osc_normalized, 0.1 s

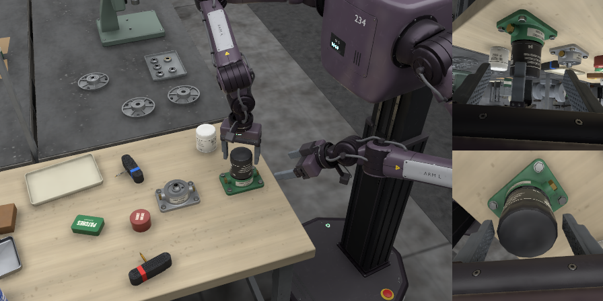R 372 -120 904, 0 0 -100, 74 -67 0, 83. L 290 -1 932, 46 -67 -59, 82 57 0, 88. Base. Camera 859 814 1859, -32 -68 -66, -89 45 -3

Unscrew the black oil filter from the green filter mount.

[-0.001, -0.001, -0.010, 0.000, 0.001, -0.326, -0.51, 0.000, 0.000, 0.000, 0.000, 0.000, 0.000, -0.59, 0.000, 0.000, 0.000]
